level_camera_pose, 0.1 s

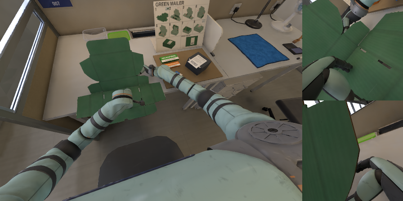R -91 512 471, -91 34 -25, -24 8 97, 81, tips 16 -16 100, 18 89 104, 4 90 106. L -99 537 276, 0 100 -2, 18 -2 -98, 81, tips 13 10 103, 18 -89 104, 4 -89 105. Base. Head -16 53. Camera 552, 4 89 45, 100 -5 0
R477628368409534475476508597081t500500500i500500500m500500500 L475634319500600498518498402081t500500500i500500500m500500500 B500500500 E500500

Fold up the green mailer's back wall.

R481632371409535477478506597081t499501501 L475636319501600495517495402081t500501500m502502502
